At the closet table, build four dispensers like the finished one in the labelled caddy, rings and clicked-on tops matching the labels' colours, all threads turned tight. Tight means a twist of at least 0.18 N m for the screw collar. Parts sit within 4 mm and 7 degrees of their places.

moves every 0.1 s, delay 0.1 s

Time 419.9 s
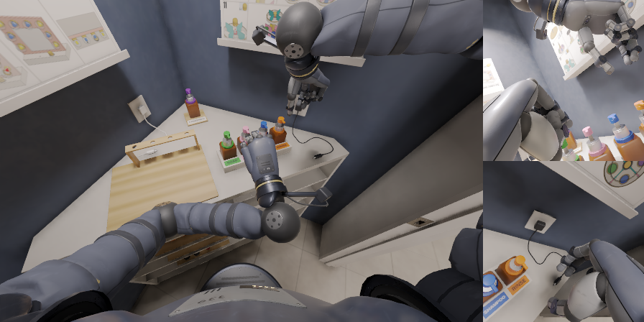C552 R539569355500600500573500568040t515519625i524574626m507574626r490540566l479539559e592510300 L512581331489551586518586452000t521456580i518454624m506456574r490459566l478461560e449612289

hold
hold
hold
hold
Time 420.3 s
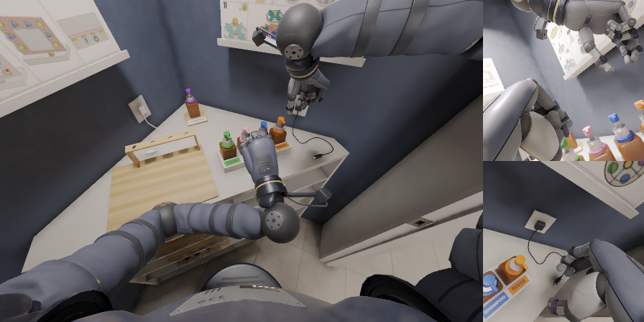C552 R539569355500600500573500568040t515519625i524574626m507574626r490540566l478539559e592510300 L511581331489551586518586452000t521456580i518454624m506456574r490459566l478461560e448612289

L500500499
hold
hold
hold
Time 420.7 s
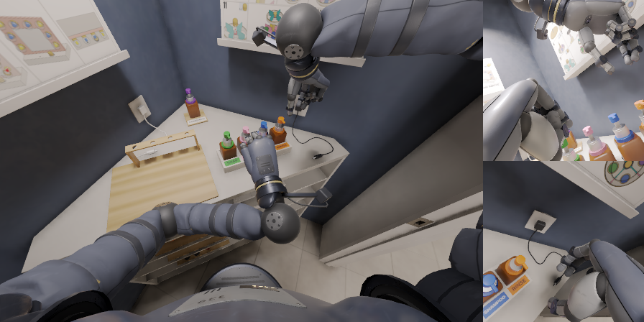C552 R539569355500600500573500568040t515519625i524574626m507574626r490540566l478539559e592510300 L512581331489551586518586452000t521456580i518454624m506456574r490459566l478461560e449612289

hold
hold
hold
hold
